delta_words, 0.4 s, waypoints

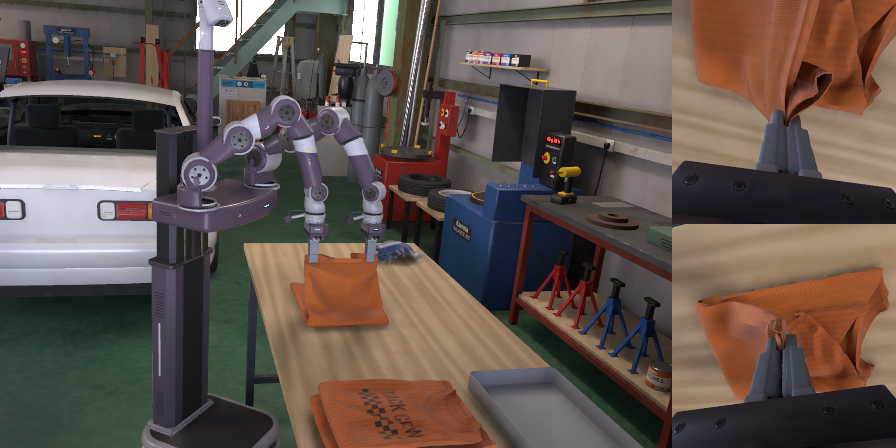R -29 665 1945, 1 100 -5, -23 5 97, 7. L 160 664 1987, 1 100 -6, -23 6 97, 5. Base. Camera 1654, 2 27 96, 100 -7 0

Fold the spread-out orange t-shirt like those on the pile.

R left 10 down 37 away 42 tipnear 2 tipright 1 close 2 L left 10 down 36 away 41 tipnear 2 tipright 1 close 1 B500500500
